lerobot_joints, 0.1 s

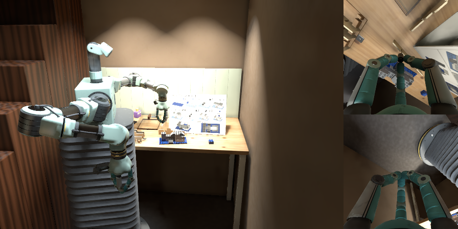R joints 67 124 -82 134 -114 86 84, 149 -518 170, 1 -1 -100, 14 99 -1, 0, tips 0 -6 146, 7 5 146, -6 5 146. L joints 77 67 -86 116 -130 102 79, 410 353 112, 0 0 -100, 47 88 0, 11, tips 0 15 146, 13 -8 147, -8 -5 144. Torso joints 409. Base. Camera 226 -1427 810, 13 93 -34, 99 -14 -1
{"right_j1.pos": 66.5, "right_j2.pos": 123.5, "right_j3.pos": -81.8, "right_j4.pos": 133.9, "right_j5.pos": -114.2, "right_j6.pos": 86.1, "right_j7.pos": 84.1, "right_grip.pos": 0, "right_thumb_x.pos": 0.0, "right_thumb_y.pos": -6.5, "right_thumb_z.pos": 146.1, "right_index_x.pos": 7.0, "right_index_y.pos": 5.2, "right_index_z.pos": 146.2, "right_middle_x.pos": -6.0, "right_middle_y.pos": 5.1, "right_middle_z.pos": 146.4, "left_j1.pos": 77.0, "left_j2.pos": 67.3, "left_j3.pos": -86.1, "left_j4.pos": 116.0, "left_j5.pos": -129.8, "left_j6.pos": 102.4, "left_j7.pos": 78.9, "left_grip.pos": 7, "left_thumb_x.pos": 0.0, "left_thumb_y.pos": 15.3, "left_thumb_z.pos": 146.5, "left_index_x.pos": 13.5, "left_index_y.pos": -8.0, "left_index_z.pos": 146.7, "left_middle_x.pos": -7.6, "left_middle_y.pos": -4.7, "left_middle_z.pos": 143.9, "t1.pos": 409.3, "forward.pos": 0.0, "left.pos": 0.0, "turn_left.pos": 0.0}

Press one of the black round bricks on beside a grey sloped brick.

{"right_j1.pos": 66.5, "right_j2.pos": 123.8, "right_j3.pos": -81.7, "right_j4.pos": 134.0, "right_j5.pos": -114.1, "right_j6.pos": 86.1, "right_j7.pos": 83.9, "right_grip.pos": 0, "right_thumb_x.pos": 0.0, "right_thumb_y.pos": -2.5, "right_thumb_z.pos": 144.7, "right_index_x.pos": 2.3, "right_index_y.pos": 4.1, "right_index_z.pos": 144.1, "right_middle_x.pos": -1.6, "right_middle_y.pos": 1.9, "right_middle_z.pos": 143.8, "left_j1.pos": 79.5, "left_j2.pos": 58.0, "left_j3.pos": -82.5, "left_j4.pos": 108.8, "left_j5.pos": -131.1, "left_j6.pos": 109.9, "left_j7.pos": 108.7, "left_grip.pos": 0, "left_thumb_x.pos": 0.0, "left_thumb_y.pos": 9.7, "left_thumb_z.pos": 143.7, "left_index_x.pos": 8.8, "left_index_y.pos": -0.8, "left_index_z.pos": 143.6, "left_middle_x.pos": -6.5, "left_middle_y.pos": -4.2, "left_middle_z.pos": 143.3, "t1.pos": 408.7, "forward.pos": 0.0, "left.pos": -0.1, "turn_left.pos": 0.0}
